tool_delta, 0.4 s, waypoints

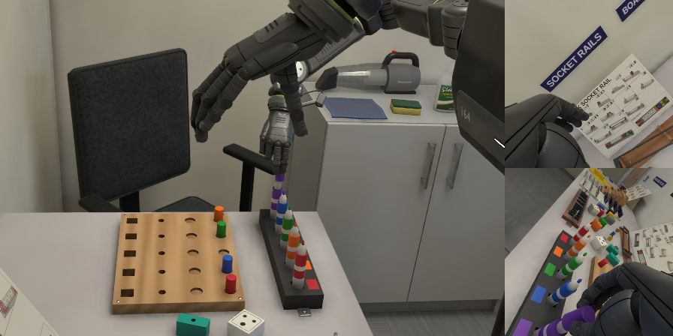R 100 569 1189, -3 100 1, -15 1 -99, 11, tips 15 27 104, 20 51 105, 7 50 106, -8 35 51, -18 34 46. L 17 233 578, 0 100 0, 99 0 13, 81, tips 13 10 103, 18 -89 104, 3 -90 105, -11 -90 102, -24 -88 86. Base. Camera 720, 3 43 90, 100 -7 0

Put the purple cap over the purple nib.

R501500531501499505489t501530485i497484493m498483490r500500497l500500497 L500500500500500500500 B500500500
